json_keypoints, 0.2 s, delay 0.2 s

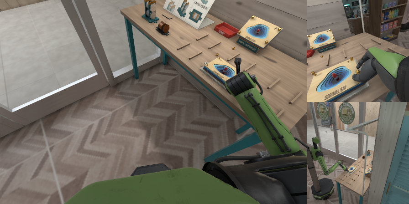R 488 -469 56, 68 -11 -73, -19 -98 -3, 11, tips 15 28 125, 15 66 125, 7 42 72, -10 41 65. Base. Head -8 58. Camera 118 -10 540, 53 -7 -85, -14 -99 0
{"arm": {"points": [406.5, -456.2, 142.7, 491.0, -454.1, 56.1, 485.0, -484.4, 55.0], "thumb": [15.4, 28.0, 124.6], "index": [15.0, 65.8, 125.4], "middle": [6.6, 42.2, 72.2], "ring": [-10.1, 40.6, 65.5]}, "base": [0.0, 0.0, 0.000], "head": [-0.141, 1.011]}

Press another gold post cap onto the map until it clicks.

{"arm": {"points": [402.2, -454.6, 151.6, 485.5, -460.6, 64.8, 481.0, -480.1, 64.1], "thumb": [15.6, 35.1, 123.5], "index": [15.7, 59.1, 124.3], "middle": [6.2, 43.9, 73.4], "ring": [-10.1, 40.6, 65.6]}}
